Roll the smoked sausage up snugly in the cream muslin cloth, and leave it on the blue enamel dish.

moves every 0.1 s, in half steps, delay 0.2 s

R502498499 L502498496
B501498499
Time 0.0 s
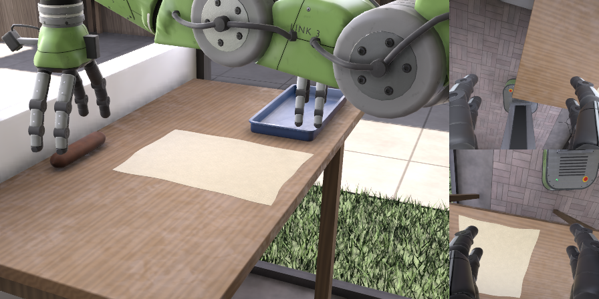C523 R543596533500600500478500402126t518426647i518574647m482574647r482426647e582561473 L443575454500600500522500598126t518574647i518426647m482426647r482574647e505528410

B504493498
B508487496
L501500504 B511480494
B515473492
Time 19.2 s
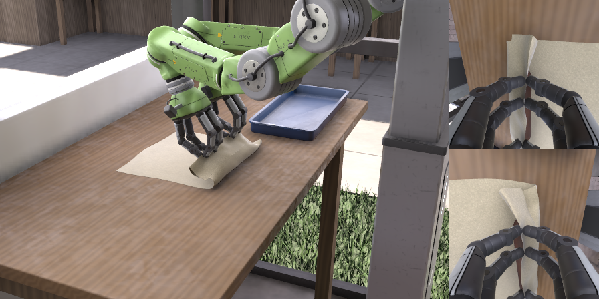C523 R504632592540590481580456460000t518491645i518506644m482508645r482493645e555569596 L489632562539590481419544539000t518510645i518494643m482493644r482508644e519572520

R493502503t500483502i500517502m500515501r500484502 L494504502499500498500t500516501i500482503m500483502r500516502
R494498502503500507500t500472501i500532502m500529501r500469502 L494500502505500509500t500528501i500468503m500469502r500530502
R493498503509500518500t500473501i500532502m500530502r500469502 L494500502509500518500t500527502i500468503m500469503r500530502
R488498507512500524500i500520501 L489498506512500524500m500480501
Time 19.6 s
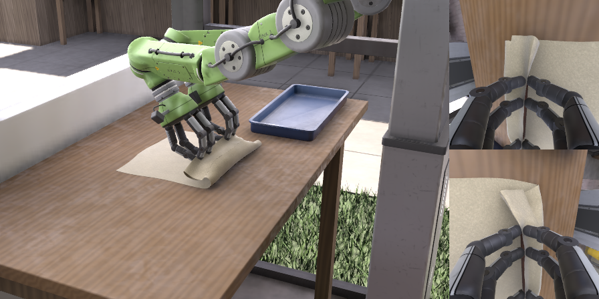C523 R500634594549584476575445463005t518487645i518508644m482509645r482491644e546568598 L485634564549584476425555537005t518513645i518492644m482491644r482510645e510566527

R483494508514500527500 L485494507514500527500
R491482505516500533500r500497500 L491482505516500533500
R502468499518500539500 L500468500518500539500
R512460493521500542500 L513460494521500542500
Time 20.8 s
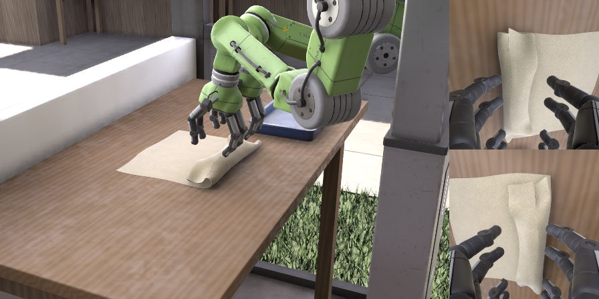C523 R507627587480598507588521457063t518461646i518539647m482539647r482461646e593581597 L495627563482598512412479543063t518540647i518460647m482460647r482539647e542577489

L507502499
hold
hold
hold
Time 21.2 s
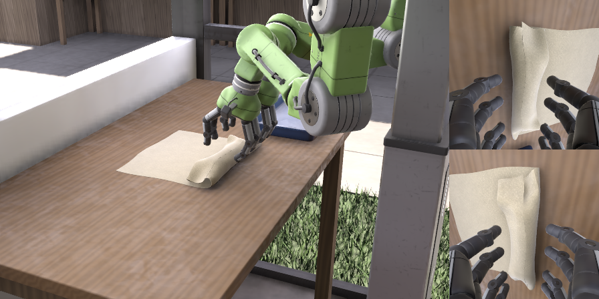C523 R511628583469595509585531458063t518461646i518539647m482539647r482461646e601580603 L500628562474595518415469542063t518540647i518460647m482460647r482539647e543576480

hold
R497514502501500502500
R490530503
R485538504501500502500
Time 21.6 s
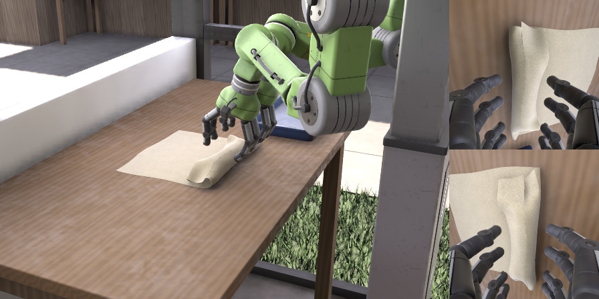C523 R510628583470595509585531458063t518461646i518539647m482539647r482461646e601580602 L500628562475595518414469542063t518540647i518460647m482460647r482539647e543576480

R484540505502500503500t500503500i500497500m500497500r500503500
R487538506501500504500t500508500i500492500m500492500r500508500
R490530503t500512500i500488500m500488500r500512500
R497518502501500502500t500512500i500488500m500488500r500512500
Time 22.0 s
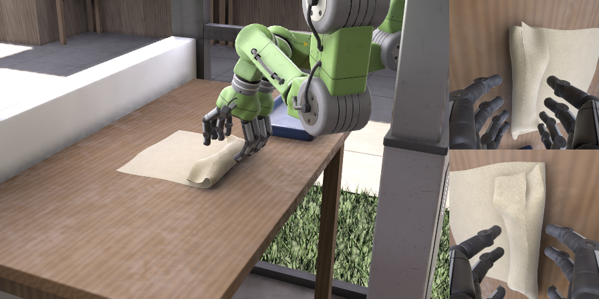C523 R508636584469594510585533458062t518461646i518539647m482539647r482461647e600581602 L500628562475595518414469542063t518540647i518460647m482460647r482539647e543576480

hold
R502500499t500506499i500491498m500491498r500508498
R502502499t500512496i500482494m500483495r500517495
R503502500t500516495i500477492m500477493r500522493
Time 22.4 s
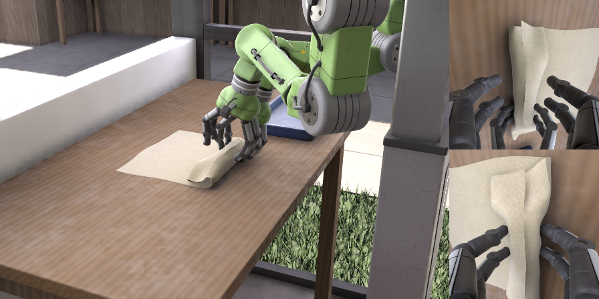C523 R506640585467594511584534459042t518471647i518529647m482529647r482471647e600582601 L500628562475595518414469542063t518540647i518460647m482460647r482539647e543576480

R503502500499500498500
R500500500494500489500
R498498501488500476500
R495496504481500457500
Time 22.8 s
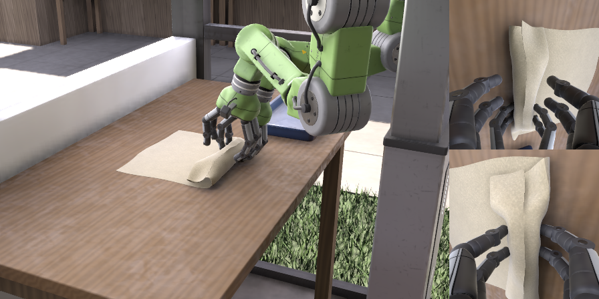C523 R507640585467594510584534458041t519471647i518528647m482528646r482471647e600582601 L500628562475595518414469542063t518540647i518460647m482460647r482539647e543576480

R493494503474498442500 L500502500501500502500
R490496503468500434500 L496512501502500503500
R490500503466500432500 L491524505504500505500
R491500502471500441500 L492528506502500506500
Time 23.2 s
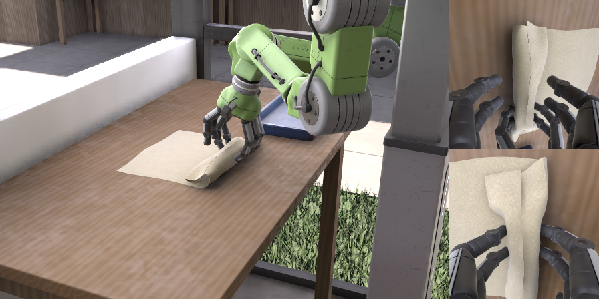C523 R506639585496600496590502456040t519471647i518528646m482528646r482471647e585583595 L500628562474595518415469541063t518540647i518460647m482460647r482539647e543576479

R496500501478500453500 L493526508503500507500
R498500501483500460500 L495524507503500507500t500499500i500501500m500501500r500499500
R500498503484500464500 L497526505503500507500t500494500i500506500m500506500r500494500
R501496502486500470500 L495528504503502507500t500488500i500512500m500512500r500488500
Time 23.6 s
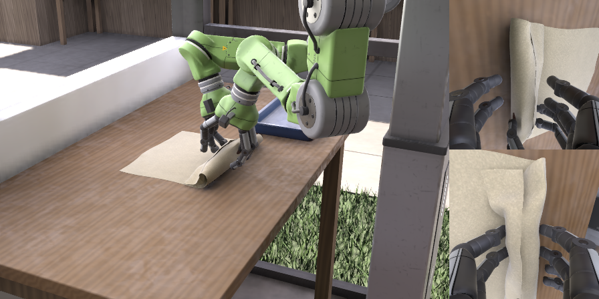C523 R505639585538589475580454461041t518472646i518528646m482528646r482471647e558578595 L498634564470593520416464541063t518540647i518460647m482460647r482539647e543577479

R501496502491500479500 L495522504504502505500t500487500i500512500m500512500r500488500
L500508500t500488500i500512500m500513500r500488500
L504500499t500496499i500506499m500506499r500495499
R504500499500498500500 L506500498t500490497i500514496m500515496r500488497
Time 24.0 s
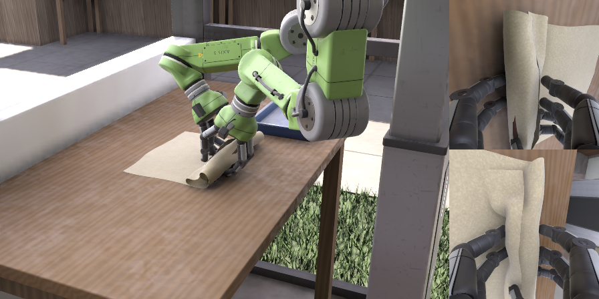C523 R505638585557575466567434467040t518472646i518528646m482527646r482471647e543569598 L496639565466591522418460541044t518529647i518469647m482469647r482530647e543578478

R504498499t500513497i500482495m500483495r500520495 Lt500484494i500522492m500523492r500479493
R505496496t500504499i500494498m500494498r500508498 Lt500482494i500523492m500524492r500477492
R502490499503500507500t500494500i500506500m500506500r500495500e513490497 L500498500498498494500r500478493e500502500
R500480503508500517500t500490500i500511501m500511501r500491500 L497496502492498483500i500521494
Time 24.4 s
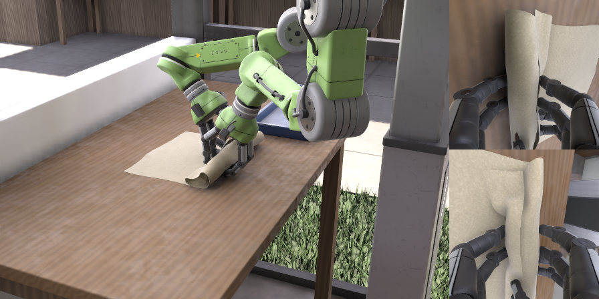C523 R505638585558574466567433467040t518471647i518527646m482528646r482471647e542569598 L497640565466591523418459540036t518526647i518474646m482473647r482527647e543578477

R500478503515500529500t500489500i500513501m500513501r500488500 L495496504483500470500
R503482500520500541500t500495500i500507500m500507500r500493500 L498494504477500455500
R510488497524500550500r500498500e610534484 L497494505471500444500e485508558
R515496496529498556500 L494494505468500438500
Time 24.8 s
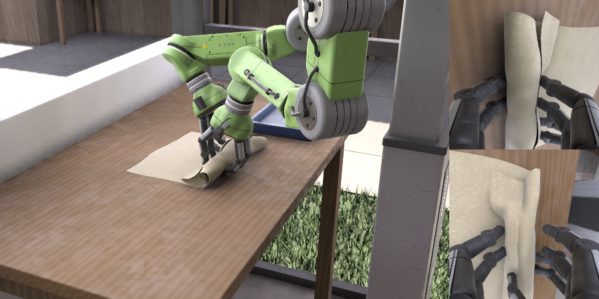C523 R505635586548583471574444463056t518464646i518536647m482535647r482464647e550569597 L496640565478596517414473542036t519527647i518474646m482471647r482525646e543579484

R515500493529500559500 L491496507466500435500
R517504492529500559500 L491498507468500434500
R514508492528500557500 L494500505467500437500
R509514493524500552500 L495496504471500444500
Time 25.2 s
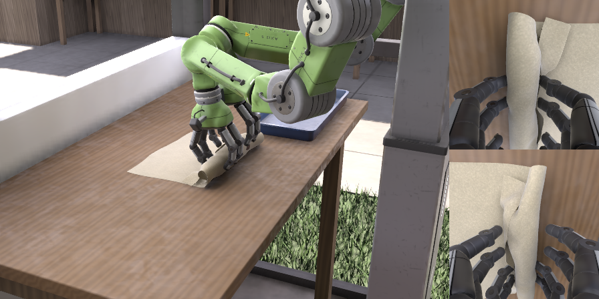C523 R506634586510599490589486456060t518462646i518538646m482538646r482462647e576576594 L496639565522597495413522543037t519527647i518474646m482472647r482525646e531579508

R506520495522500547500t500504500i500496500m500496500r500504500 L497494502476500450500
R500524497516500536500t500509500i500491500m500491500r500510500 L500496500482500461500
R497520500510500525500t500512500i500488500m500488500r500512500 L500496497487500474500
R500512497506500513500t500512500i500488500m500488500r500512500
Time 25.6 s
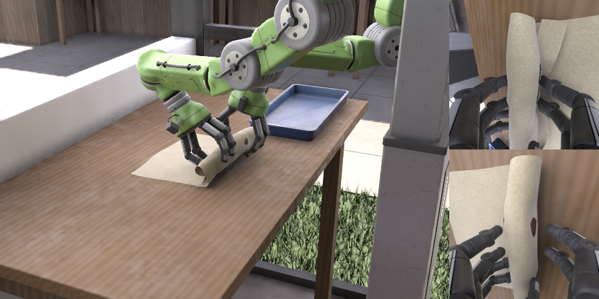C523 R507637585472596509586529458059t518463646i518538646m482537646r482463647e598577600 L495638566561576476432565534037t519526647i518474646m482473647r482525646e510569528

R505504496t500502500i500497500m500497500r500503500 L503498498
R506502498t500507498i500490498m500489498r500512497
R506502498t500514495i500481494m500482494r500521493 Lt500484495i500520494m500522493r500480493
Rt500516495i500479493m500479493r500524492 L502496499t500492497i500511497m500512496r500490496
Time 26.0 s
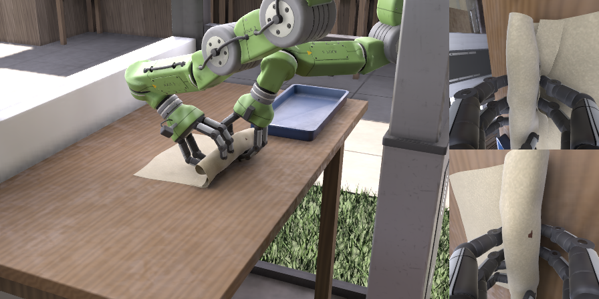C523 R506639585461591514582541460037t518474647i518527647m482526647r482473647e602577604 L495637565569567472440574529037t519526647i518474646m482473647r482525646e504565534

R502500499499500496500 L502492499501498502500t500505500i500497500m500498500r500504500
R500498500494500487500 L496482501506498511500t500511500i500489500m500489500r500512500
R498496501488498476500 L493476501514500524500t500512500i500487500m500487500r500512500
R496494501482500461500 L498480497521502539500m500490500
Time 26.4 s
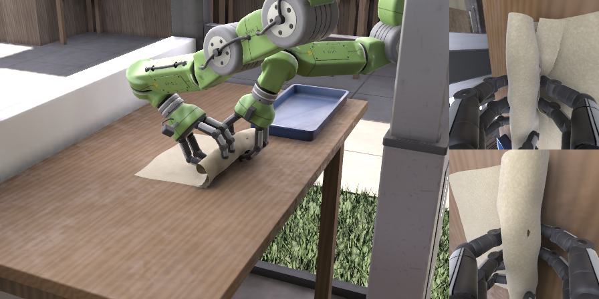C523 R507640585462592513582540459035t519475646i518526646m482525646r482473647e602577604 L496637565568568472439573530038t519528646i518473646m482473647r482527646e504565533

R493492501476500450500 L505486493524500550500t500503500i500496500m500496500r500504500
R490492500472500446500 L511494491527500556500r500501500
R491494502472500443500 L515500490528500557500t500499500
R491498502471500438500 L518504491529500559500
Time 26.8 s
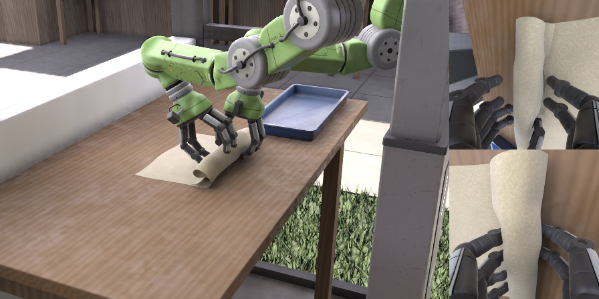C523 R507640585489599500589510456036t518475646i518526646m482526646r482474647e590579596 L494633566546587483422549538062t519539646i518462646m482462647r482538646e518570521

R491500502469500435500 L518504491530500563500
R493496503468500438500 L517512492530500560500
R494494502471500441500 L513520494531500557500t500499500i500501500m500501500r500499500
R497494500477500455500 L509524498525500547500t500493500i500507500m500507500r500493500
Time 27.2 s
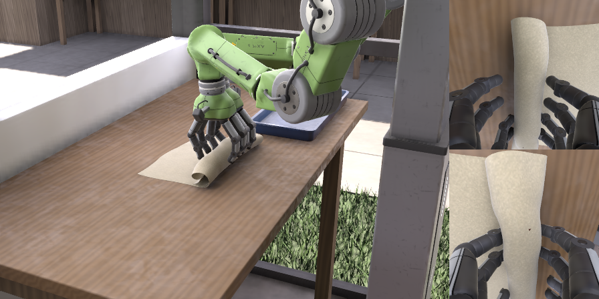C523 R506639585533592478582461459036t519475646i518526646m482525646r482474647e561575595 L496634565503600503410501544061t519538647i518462646m482461647r482539647e538579499

R500494500484500467500 L503524500519500533500t500488500i500512500m500512500r500488500
R501496502491500482500 L501520502511500520500t500488500i500512500m500512500r500501500
L504512499t500489500i500511500m500511500r500503500
R503496500 L507506497t500494499i500507499m500506499r500491499
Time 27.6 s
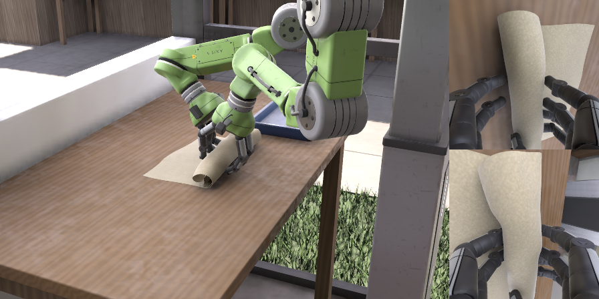C523 R505638585563569464562428469034t519476646i518526646m482525646r482474647e537566599 L496638565469593521417463541049t519533647i518467646m482467647r482534647e543578480

Rt500514496 Lt500488496i500515496m500512496r500480496
R502496499t500509497i500485496m500485495r500518494 L505506496t500482494i500522493m500518493r500473493
R502494499t500497500i500498500m500498499r500503499
R498486501503500507500t500487501i500511501m500510500r500490500 L500506497497502493500
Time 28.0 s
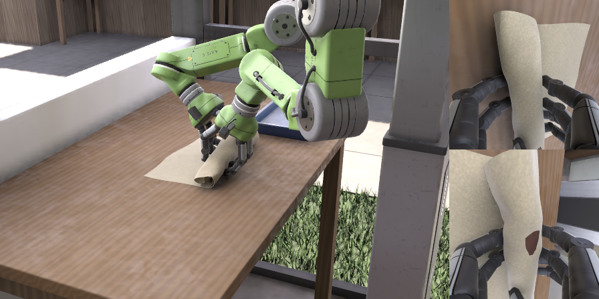C523 R506638585565567463560426470031t519477646i518524645m482525646r482474647e535565599 L497639565466591523418459540042t519529647i518471647m482476646r482534647e542578478

R494478505508500519500t500485501i500514501m500514500r500488500 L500504497491502482500r500475494
R495478504516500533500i500514500m500514500r500488499 L499502498481500467500
R506482501522500547500i500507500m500507500r500492499 L497498502474500454500
R513490497525500554500t500499500 L494496505472500446500
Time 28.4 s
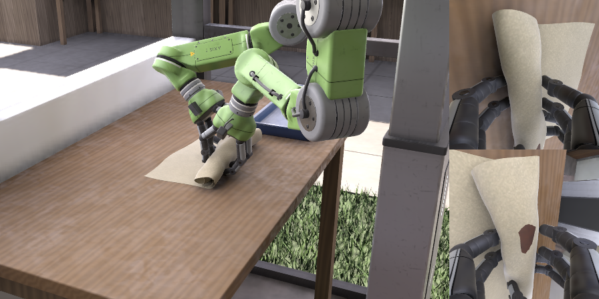C523 R504635586560572465565431468050t519466647i518532647m482532646r482466647e540565599 L496639565471594521416465541041t519528646i518472646m482475646r482531646e543578480

R516496495528500557500r500501500 L494496505471500441500
R517502492532500559500 L492498506470500437500
R518504491532500562500r500503500 L489500506469500435500
R515508490530500563500 L491498505468500438500
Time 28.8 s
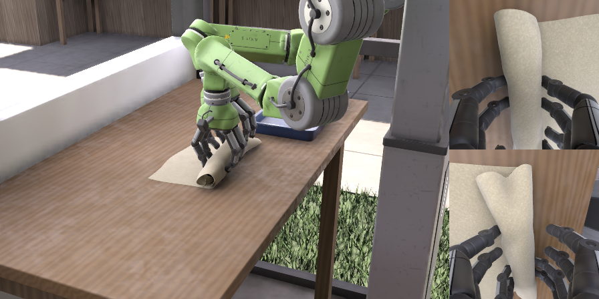C523 R505633586527595481585468458062t519461647i518539647m482539646r482458646e565574594 L496639565509600501410508544041t519528646i518471646m482474646r482531647e536580502

R512516493529500562500r500501500 L495494504471500441500
R508522494524500552500t500505500i500496500m500496500r500504500 L498494504474500449500
R503524498517500540500t500510500i500490500m500490500r500509500 L500494500480500459500
R499522498511498527500t500512500i500488500m500488500r500512500 L502494499487500474500
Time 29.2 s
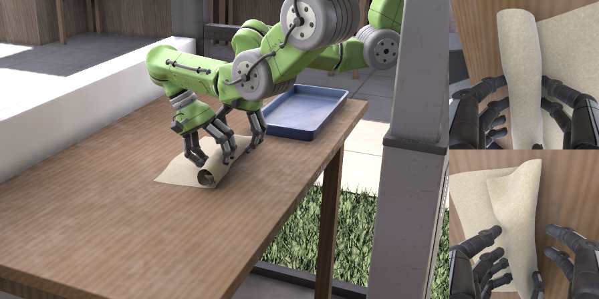C523 R507636585482598505588519457062t519461647i518539647m482539646r482461646e594579597 L495639565553582480426557536041t519528646i518471646m482474646r482531647e515573524

R500514497506498513500t500512500i500488500m500488500r500512500
R505506496t500502500i500498500m500498500r500502500 L503498498500500497500
R507502497t500508498i500490498m500490498r500511498
Rt500514496i500482495m500482495r500519495
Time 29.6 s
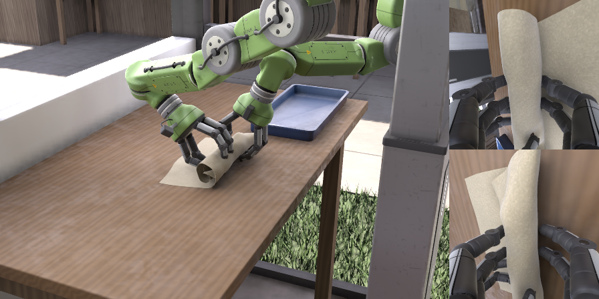C523 R506639585461591513582541460040t519472647i518528647m482528647r482470647e602578604 L495638566569567471440574529041t519528646i518471646m482474646r482530647e504565534

R504504499t500517495i500479493m500479493r500523493
hold
hold
hold
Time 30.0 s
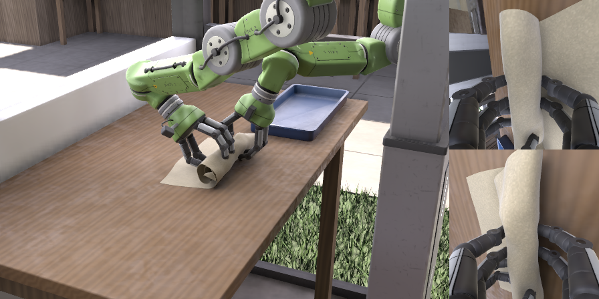C523 R506639585461591513582541460035t519473647i518524646m482525646r482471647e603578604 L496638565569566471440575529040t519528646i518471646m482474647r482530647e503565534

R503502498502500499500
hold
hold
hold
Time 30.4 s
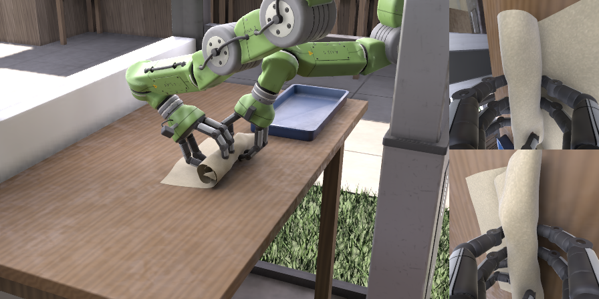C523 R506640585461591513582541459035t519473647i518524646m482525646r482471647e603578604 L496638565569567471440575529041t519528646i518471646m482474647r482530647e504565534

hold
hold
hold
hold
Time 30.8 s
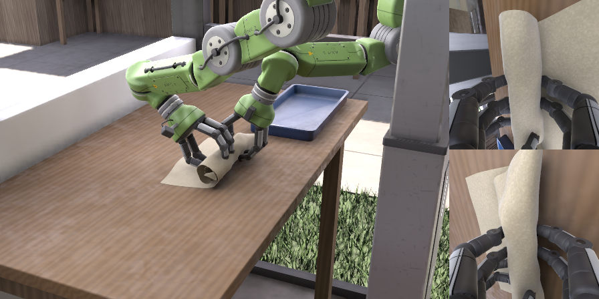C523 R506640585461591513582541459035t519473647i518524646m482525646r482471647e603578604 L496638565569567471440575530041t519528646i518471646m482474646r482530647e504565534

hold
Ri500482494
hold
hold
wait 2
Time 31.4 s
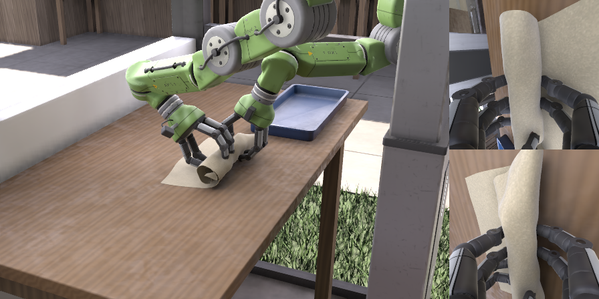C523 R507640585461591513582541459035t519473647i518524646m482525646r482471647e603578604 L496638565569567471440575530041t519528646i518471646m482473646r482530647e504565534

hold
hold
R502498499
Lt500485496
L499496498t500491498i500515496m500513496r500485496
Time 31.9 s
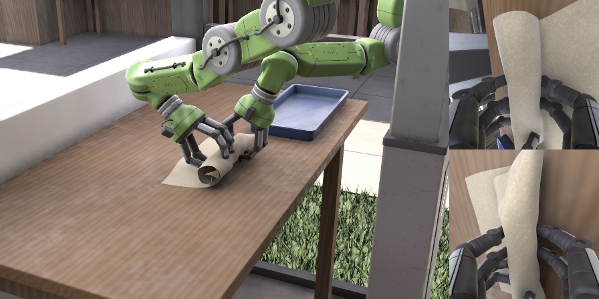C523 R507640585461591513582541459035t519473647i518524646m482525646r482471647e603578604 L496638565569567472440575530041t519528646i518471646m482473646r482530647e504565534

L500492497501498502500t500502500i500501499m500499499r500498499
R502498499497500490500e500502500 L497484500506498511500t500510500i500491500m500489500r500507499e516488485
R500496500490500478500 L494476502510500522500t500511500i500490500m500487500r500509499
R493492501483498463500 L497478500517500537500i500490500
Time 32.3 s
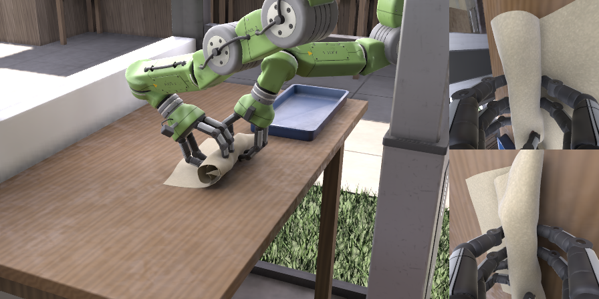C523 R507640585462592513582540459035t519473647i518524646m482525646r482472646e603578604 L496637565568568473439573530043t519529646i518471646m482473646r482532647e504565533

R491492502476498450500 L503486495524500550500i500496500m500495500r500504500
R491492502473500444500e440508476 L511492491528500554500e595540411
R491494502472500443500 L514498489527500556500
R488496504471500438500 L515502490528500557500
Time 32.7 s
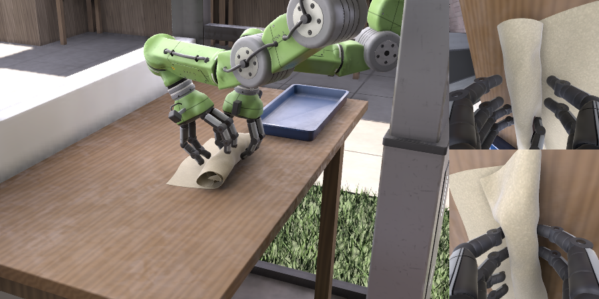C523 R507640585491600499590507456035t519473647i518524646m482526647r482474646e591580596 L494633566543589485420546539062t519539646i518461646m482461646r482539646e517568522

R487498506468500438500 L518506491529500559500
R490498503468500438500 L517510492530500560500
R494496502470500440500 L513518494529500559500
R496494501474500449500 L510524497526500551500t500495500i500505500m500505500r500495500
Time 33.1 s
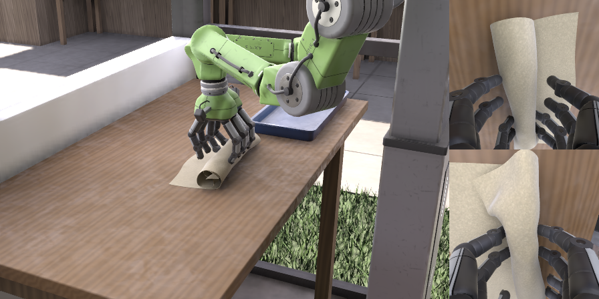C523 R505639586535591478582459460035t519474647i518524646m482527647r482474646e564577595 L496634565501600505410499544062t519539646i518461646m482461646r482539646e537575501

R498494501481502464500 L504526499520500538500t500489500i500511500m500511500r500489500
R501494502487502477500 L501522502514502524500t500488500i500512500m500512500r500488500
Re467476506 L503510500t500488500i500512500m500512500r500488500
R503498500499500498500 L506504498t500499500i500503500m500503500r500498500
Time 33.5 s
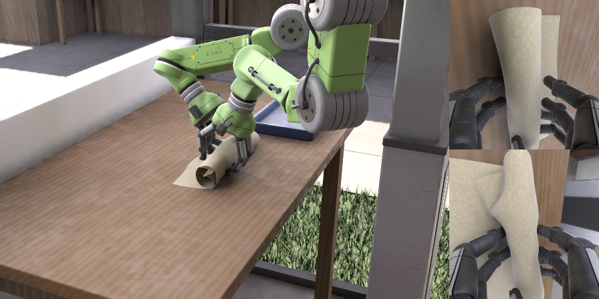C523 R505638585563569464562428469035t519473647i518524646m482526646r482474646e539567599 L496639565468593521417462540049t519532646i518467647m482467647r482533646e543575481

Lt500494499i500509498m500510498r500490498
Rt499514495i500484495m500482494r500518494 L505502496t500488497i500518495m500519495r500481495
R503496500t499505498i500495499m500493498r500507498 Lt500485495i500522493m500523493r500477493
R501490502502500506500t500493500i500509501m500507500r500493500 L502500499498500497500t500486495r500477493
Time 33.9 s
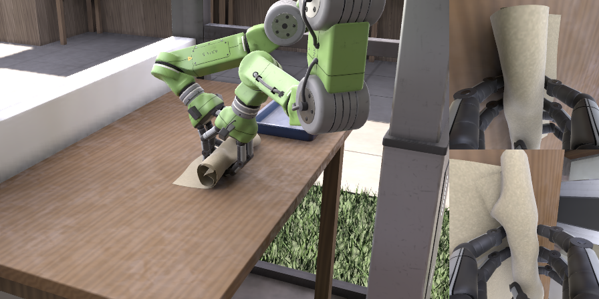C523 R505637585564567463560426470035t519473647i518524646m482526646r482474646e535565599 L497640565466591523418459540037t519526647i518473647m482472647r482529647e542575478

R498482504507500515500t500488500i500515501m500513500r500486500 L498496501493500485500t500487496i500520493m500521493r500478493
R497478505514500527500t500487500i500517500m500513500r500484500 L497494502486500473500
R501480502521500542500t500493500i500510500m500509500r500491500 L497492505479500458500t500492499i500513496m500519494r500482495
R509488498526498551500t500498500i500504500m500503500 L497492505473500447500t500497500i500503500m500514496r500488497
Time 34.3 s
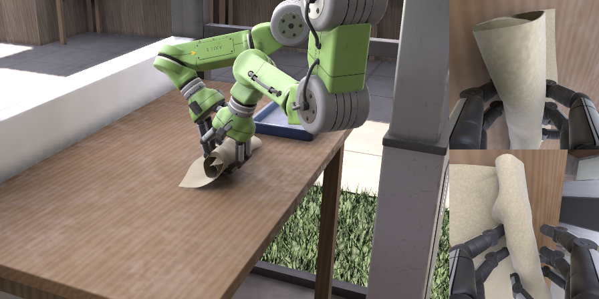C523 R504635586559573465566432467053t519465647i518533647m482534646r482466646e539565599 L496640564473594519415467542010t519514643i518488642m482480645r482519644e543575480

R516494495529498556500 L495492507471500441500t500500502i500498503m500506500r500494500
R517500492529500559500 L492496506470500440500t500502502i500497503m500502501r500497500
R517504492529500562500i500499500 L489498506467500437500i500496503m500499502r500500501
R518506491530500563500 L491498505466500435500t500508503i500489504m500490503r500509503
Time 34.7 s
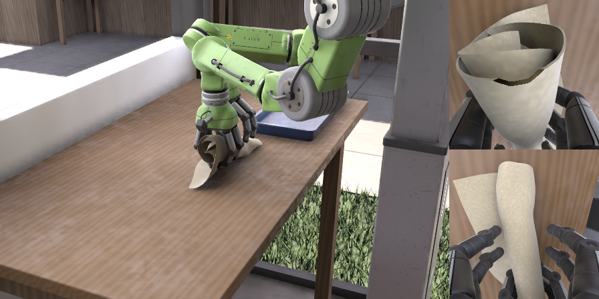C523 R505633586525595483586470458064t518460647i518540647m482540646r482460646e563573595 L496639565512599500411510544003t519511644i518492642m482490644r482511644e537577500

R514514492530500560500 L492494506468500438500t500510502i500488503m500487502r500512503
R508516494522500547500 L495492504478500456500m500487502r500512502
R505508496 L498494501489500480500r500507500
Lm500499500
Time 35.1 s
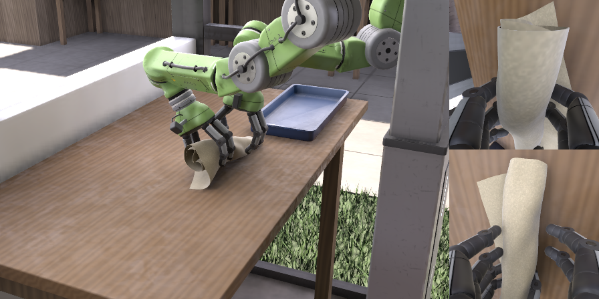C523 R507636585481598505588519457063t518460647i518539647m482539646r482460646e592578597 L495639565554581479427558536022t519520646i518482646m482479647r482523648e516570523

Re504470502 Lm500503499r500500499
L503498498501500502500t499499500r500498499
Re503470500 L502498499r500496500
Re503470500 Lm500503500
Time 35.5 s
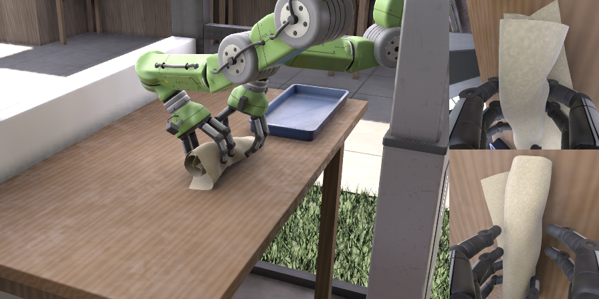C523 R507636585476597507587525457063t518460647i518539647m482539646r482460646e597578599 L496638565558578477430562534028t519523647i518479647m482476647r482527647e511568527

Lr500494499
Lr500494499
Lt500498500m500503499r500493498
Lm500504499r500492498
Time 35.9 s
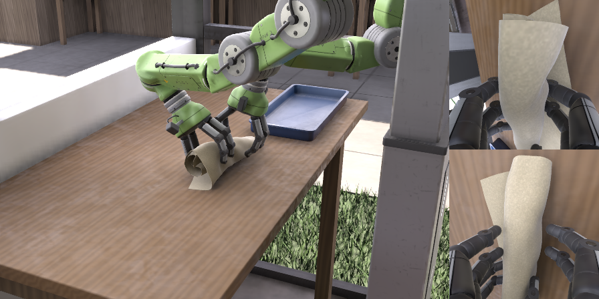C523 R507636585476597506587525457063t518460647i518539647m482539646r482460646e597578599 L495638565558578477430562535028t518522647i518479647m482476647r482526648e511568527

Lr500491498
Lm500505499r500491498
Lt501500500r500491498
Lt501501500r500491498
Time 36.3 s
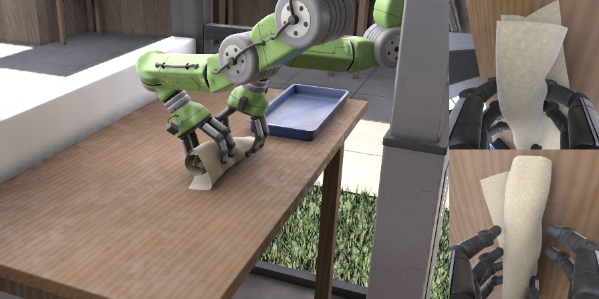C523 R507636585476597507587525457063t518460647i518539647m482539646r482460646e597578599 L496638565558578477430562534026t518521647i518479647m482476647r482525647e512568527

Lt500501500m500506498r500490497
Lr500490497
Lm500507498r500489497
hold
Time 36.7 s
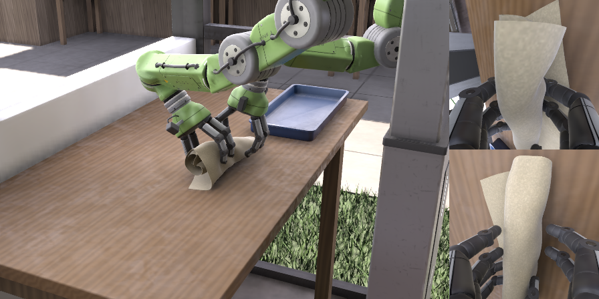C523 R507636585476597507587525457063t518460647i518539647m482539646r482460646e597578599 L495638565558578477430562534027t519521647i518479647m482477647r482524647e512568527

Lm500507498r500489497
hold
L502500499501500502500m500508498r500488497
L504500499503500507500
L506500498507500512500
L506500498512500521500m500507498r500489497e536510468
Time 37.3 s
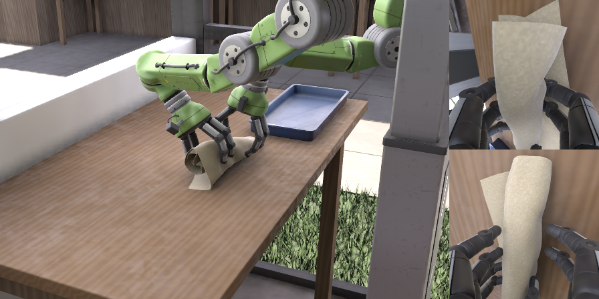C523 R507636585476597507587525457063t518460647i518539647m482539646r482460646e597578599 L495638565558579477429562535027t518521647i518479647m482477647r482523647e512568527

Rr500501500 L506500498514500527500r500493498
L505502496516500533500m500503499r500495498
L505506496517500535500t500503500i500497500m500499500r500500499
L506506498519500536500t500508500i500491500m500491500r500508499
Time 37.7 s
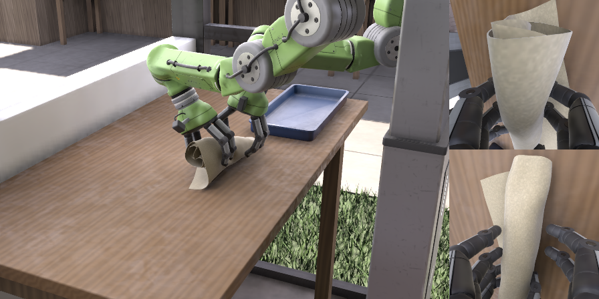C523 R507636585476597506587524457063t518460647i518539647m482539646r482460646e597578599 L496639565545588483421548539027t518521647i518479647m482482645r482516646e519571520

L506506498519500536500t500513500i500486500m500482500r500517500
L505504496516500533500t500516500i500484500m500479501r500523500
L505504496515500529500t500515500m500482501r500521500
L503504498512500521500
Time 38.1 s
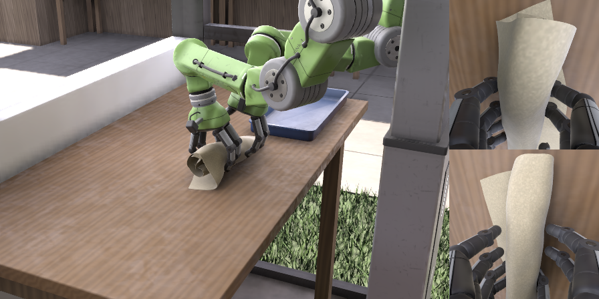C523 R507636585476597506587524457063t518460647i518539647m482539646r482460646e597578599 L496641565520598496412520543041t518528647i518471647m482474646r482524645e531575508

L502502499510500515500t500502500m500497500r500503501
L502500499507500512500t500498500m500501500r500498501
L503498498506500513500m500502500
L503496498507500515500t500499500m500501500r500499501
